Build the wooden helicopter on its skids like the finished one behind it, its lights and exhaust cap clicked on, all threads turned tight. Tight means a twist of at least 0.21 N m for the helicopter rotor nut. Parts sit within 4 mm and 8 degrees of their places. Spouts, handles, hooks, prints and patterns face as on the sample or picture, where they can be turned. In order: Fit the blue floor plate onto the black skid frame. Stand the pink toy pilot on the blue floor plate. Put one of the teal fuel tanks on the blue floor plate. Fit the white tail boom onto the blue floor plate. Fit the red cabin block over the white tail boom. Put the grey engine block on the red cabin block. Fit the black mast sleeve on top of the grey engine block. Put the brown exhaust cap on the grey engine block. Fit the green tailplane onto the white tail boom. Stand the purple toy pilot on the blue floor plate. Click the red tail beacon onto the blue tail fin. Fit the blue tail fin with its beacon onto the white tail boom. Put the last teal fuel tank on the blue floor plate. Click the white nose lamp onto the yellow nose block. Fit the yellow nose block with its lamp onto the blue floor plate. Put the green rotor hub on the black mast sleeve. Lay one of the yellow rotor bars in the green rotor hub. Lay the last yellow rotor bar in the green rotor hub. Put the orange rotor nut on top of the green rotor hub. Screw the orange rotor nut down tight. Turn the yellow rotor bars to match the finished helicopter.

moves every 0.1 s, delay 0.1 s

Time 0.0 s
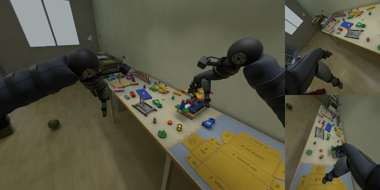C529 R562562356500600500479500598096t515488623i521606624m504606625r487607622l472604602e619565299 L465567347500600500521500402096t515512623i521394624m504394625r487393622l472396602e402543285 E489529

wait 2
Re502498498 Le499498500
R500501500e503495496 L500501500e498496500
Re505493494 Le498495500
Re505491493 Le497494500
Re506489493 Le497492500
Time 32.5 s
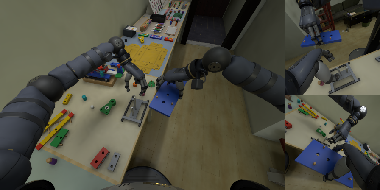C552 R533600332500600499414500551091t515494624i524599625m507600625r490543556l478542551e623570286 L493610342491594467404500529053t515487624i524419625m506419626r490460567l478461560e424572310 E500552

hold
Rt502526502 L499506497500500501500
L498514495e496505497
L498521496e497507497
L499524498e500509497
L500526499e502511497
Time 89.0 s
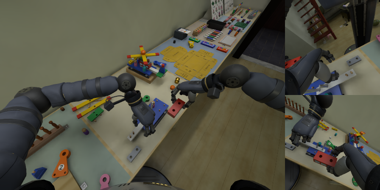C552 R539607324484597481424500565032t515524624i524570625m507570625r490543556l478541551e632569274 L500627295493600493422499563045t515483624i524423625m506423625r490460566l479461559e409580301 E500552

R451493515493497508500 L483525462504501495500e473513477
R455496514493498507500 L486529468504501496500e479515478
R461501511494498506500 L489531476503501497500e485514481
R475505507497499504500 L494526486502501498500
R487508504498499502500 L498518493
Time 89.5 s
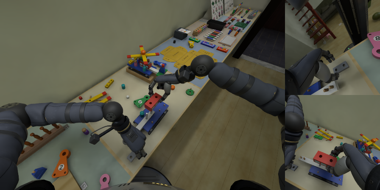C552 R517606330475592469422499562032t515524624i524570625m507570625r490543556l478541551e617576291 L494642280500600500423500564045t515483624i524423625m506423625r490460566l479461559e400587290 E500552

R496507502 L500510498
R499503500 L500504500
L500501500
hold
R500500500
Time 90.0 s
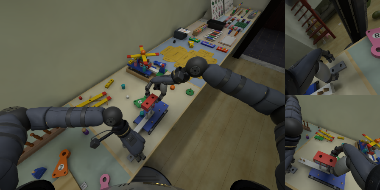C552 R515608330474591468421499562032t515524624i524570625m507570625r490543556l478541551e616577291 L494645279500600500423500564045t515483624i524423625m506423625r490460566l479461559e399588289 E500552

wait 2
R500503500
R501506500
R501507500
R500507500
R500506500
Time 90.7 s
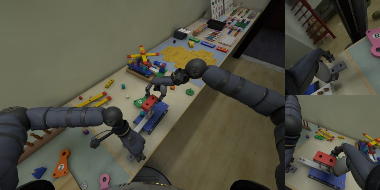C552 R516611330474591468421499562032t515524624i524570625m507570625r490543556l478541551e616578291 L494645279500600500423500564045t515483624i524423625m506423625r490460566l479461559e399588289 E500552

R500505500
R500503500
hold
hold
R500508499 L497507497
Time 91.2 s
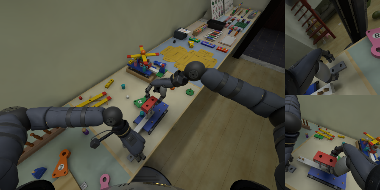C552 R516613330474591468421499562032t515524624i524570625m507570625r490543556l478541551e616579291 L494645279500600500423500564045t515483624i524423625m506423625r490460566l479461559e399588289 E500552

R500517499501500500500 L495515496
R500522499 L496517497
R500523500501500500500t501520495m499491498 L498514499
R500522500 L500507499
R500520500 L500502499t500496500i500504500m500504500
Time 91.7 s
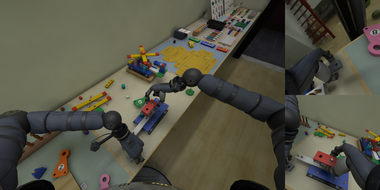C552 R516621330474592469421498562032t515524624i524570625m507570626r490543556l478541551e615583289 L492651278500600500423500564045t515483624i524423625m506423625r490460566l479461559e398591287 E500552

R500523500 Lt500488500i500512500m500512500
R500527499t502519495m500492497 L500500500
R500525499 Lt501490498i499504499m500505498r500500499
R500519500t502518496i499490498 Lt500502500i500502500m500501500r500499500
R500510500 Lt501487496i499508498m500508497r500499499l500500499
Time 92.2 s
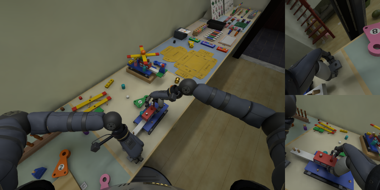C552 R516634330474592470421498562032t515524624i524570625m506570626r490543556l478541551e614588287 L492652278500600500423500564026t515474624i524433625m506433625r490460566l479461559e399591287 E500552

Rt502519495i498489497 Lt503471490i498517495m500517494r500500497l500500497
Lt505458480i497522492m499521490r500500497
Lr500500497
Lt505460482m499520491r500500497l501499498
Rt502521494 Lt504464484i498520493m500519492l501499498
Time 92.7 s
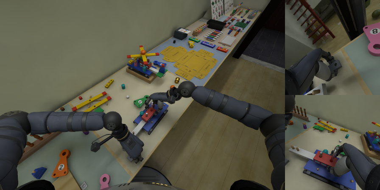C552 R515637330474592470421498562032t515523624i523570625m507570625r490543556l478541551e614589286 L492652278500600500423500564022t515472623i523434625m505435625r490460562l479460556e399591287 E500552

Rt501516496i499492498m500494498 Lt503470488i499517495m500516494r500500497l501499498
Rt500505499i500497499m500498499 Lt502477492i499512497m499512496r500500497l500500498
Rt500499500i500501500m500501500 Lt501482495i499509498m499509497l500500498
Rt500498500i500502500m500502500 Lt500487497i499507498m499507497r500499497l500500498
Rt500497500i500503500m500503500 Lt500491498i499505499m500505498l500499498
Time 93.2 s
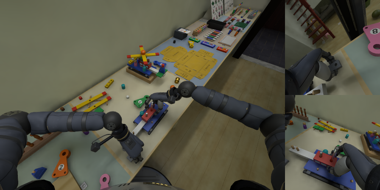C552 R515637330474592470421498562034t515522624i523571625m507571625r490543556l478541551e614589286 L492652278500600500423500564023t515472624i524434625m506434625r490460559l479460553e398591287 E500552

Rt500496500i500504500m500504500 Lt500493499i500503499m500504499
Rt500495500i500505500m500505500r500498504l500500503 Lt500492498r499499499
Ri500503500r500499504l500499503 Lt501487497i500505499m500506498r499498500
Rr500498507l501498506 Lt501483495i499507498m500508497
Rl500499503 Lt501481494i499509497m499509496r500499500
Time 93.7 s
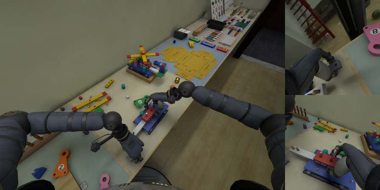C552 R515637330474592470421498562045t515517624i523577625m507577625r490541559l478541553e614589286 L492652278500600500423500564024t515474624i524434625m506434626r490458556l478459551e398591287 E500552

R500499500r500500504l500500503 L500499500
R500492500r500500502l500500502 L500492501
R500483500r500500502 L501482503500499500500t502479493i498510497m500511496
R500472500r500500502e504486505 L502471508500496500500t503476492i498511497
R501463499l501500501e506481506 L504463516500494500500t503475492i498512497m500512496
